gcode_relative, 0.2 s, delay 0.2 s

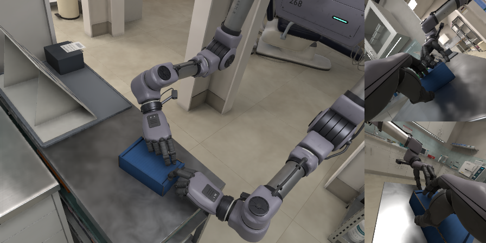R 438 -126 58, -5 39 -92, 57 77 29, 59, tips 15 10 124, 24 83 125, 5 84 124, -11 40 66, -27 38 59. L 485 -33 43, 16 -70 -69, -8 69 -72, 46, tips 15 -17 125, 23 -78 125, 5 -80 126, -11 -40 66, -27 -38 59. Base. Camera 858 199 697, -60 -43 -68, -68 72 15

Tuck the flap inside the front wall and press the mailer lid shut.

T1 G91 G1 X0.0 Y-0.7 Z1.9 A0.0 B0.0 C0.0 S56.9
T2 G91 G1 X-1.2 Y-0.8 Z11.4 A-0.2 B0.0 C0.2 S33.2
T2 M100 (middle) 0.0 1.6 -0.1
